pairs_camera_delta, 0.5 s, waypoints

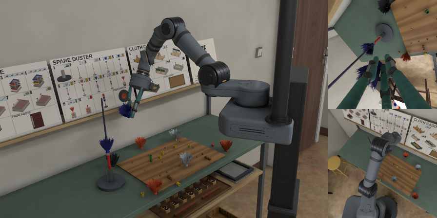R -162 29 1559, -27 96 -9, 47 21 86, 21. Base. Camera 888, -4 -94 -35

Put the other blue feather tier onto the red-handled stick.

position x=-19 y=-92 z=-72 rotation rx=-17.3 ry=+0.8 rz=+11.6 grip=-2 | base forward=+0 left=+0 turn_left=+0.0
